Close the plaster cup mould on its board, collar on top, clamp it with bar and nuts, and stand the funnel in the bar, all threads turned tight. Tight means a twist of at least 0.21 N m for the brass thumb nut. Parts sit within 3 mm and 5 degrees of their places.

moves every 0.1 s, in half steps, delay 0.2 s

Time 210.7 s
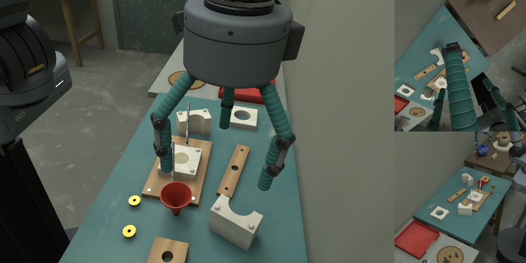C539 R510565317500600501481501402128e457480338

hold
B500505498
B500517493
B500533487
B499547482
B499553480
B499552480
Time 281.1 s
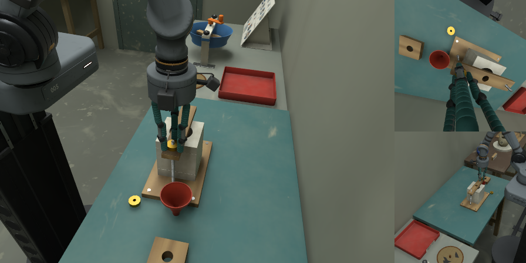C539 R490610374500600500425500566029e462485371

R499500499500568500500
R499500499500530500500
hold
hold
R500498500500500500500
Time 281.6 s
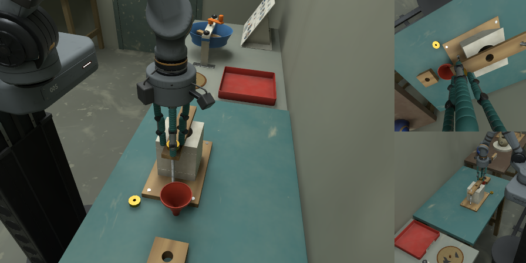C539 R490610373500600500490500600044e462485371

hold
hold
hold
R500488500500490500500
R500474500500480500500
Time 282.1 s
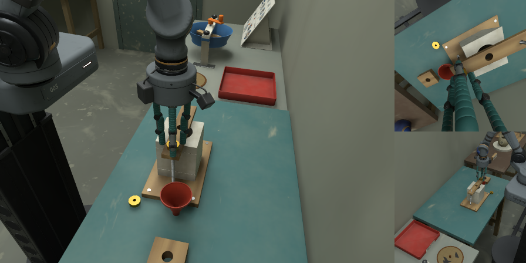C539 R490610373500600500490500600043e462485371

R497476500500468500500
R496486499500456500509
R497490497500446500500
R493488496500438500500
R487488494500428500500
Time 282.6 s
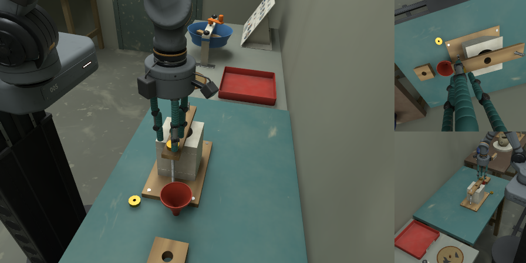C539 R489606373500600500463500593045e457482370

R481488491500418500500
R477488490500412500500
R472490486499406501500
R468494485499402501500
R466500483501400501500e469500480
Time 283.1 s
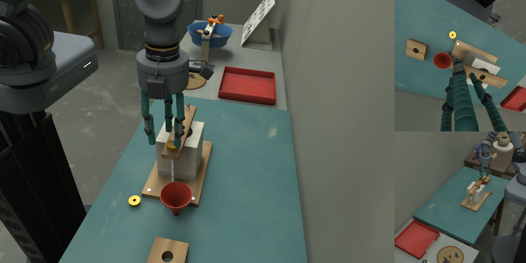C539 R485602371501600500410500543052e450480368

R465506482501402501500e469508478
R462514482500402500500e475508483
R464522484500400500500e481512485
R465532485500398500500e486518485
R468542485501398501500e499528486
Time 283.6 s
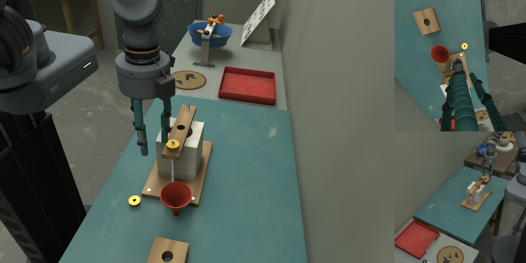C539 R476603367500600500408500461052e444481364

R468554485501400501500e511532488
R474568487500400500500e524542492
R477578490500400500500
R483588492500404500500
R487594494500412500500
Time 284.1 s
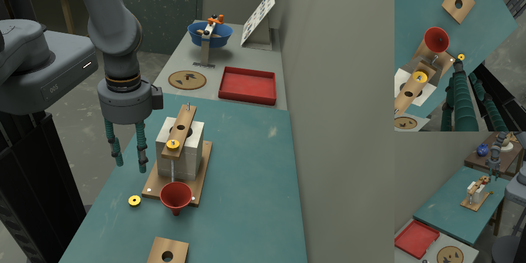C539 R468617363500600500478500402053e445489361

R493582496500434500500
R497560500501458499500e533554500
R497532500501480499500
R500514500
Re510502504
